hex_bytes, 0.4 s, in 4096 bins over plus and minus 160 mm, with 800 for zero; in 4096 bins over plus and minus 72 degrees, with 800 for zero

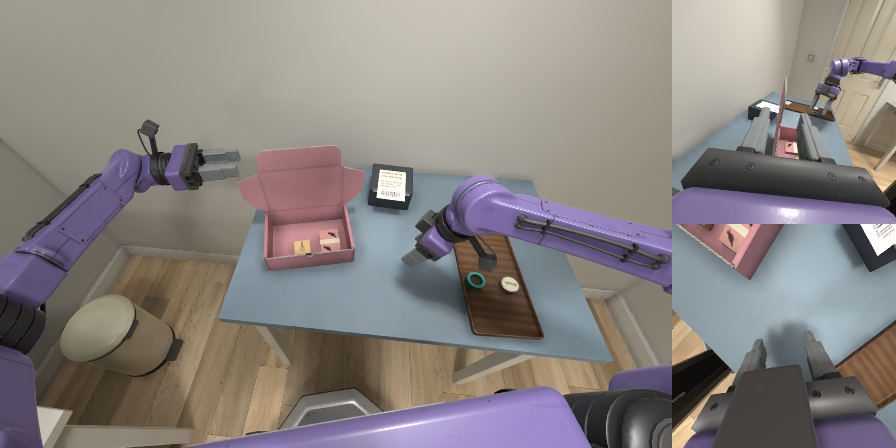R 178 527 324, -25 95 19, 59 0 81, 55. L -222 397 463, 99 1 14, 14 1 -99, 39. Base. Head -8 53. Camera 634, 0 80 60, 100 0 0

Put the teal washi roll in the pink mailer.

3AF9886C68867F865253880080080080080080095A800800800800800
